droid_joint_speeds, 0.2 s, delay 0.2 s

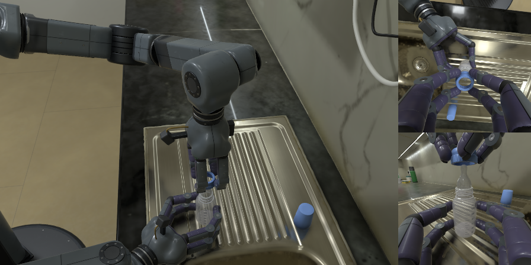R joints 51 4 -72 66 136 -29 0, 627 363 39, 9 99 -9, 100 -9 0, 42, tips 22 -30 175, 22 31 175, -22 31 175, -22 -31 175. L joints 53 56 -35 86 -112 109 155, 629 367 156, 0 0 -100, -76 65 0, 15, tips 23 17 175, 22 -17 175, -22 -17 175, -22 17 175. Torso joints 647. Camera 945 -70 785, -45 58 -68, 79 61 0

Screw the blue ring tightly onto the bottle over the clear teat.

[0.00, 0.00, 0.00, 0.00, 0.00, 0.00, 0.00, 0.82, 0.000, 0.000, 0.000, 0.000, 0.000, 0.000, 0.000, 0.000, 0.000, 0.000, 0.000, 0.000, -0.09, 0.01, -0.02, 0.00, -0.02, -0.10, 0.00, 1.00, 0.000, 0.000, 0.000, 0.000, 0.000, 0.000, 0.000, 0.000, 0.000, 0.000, 0.000, 0.000, 0.000]
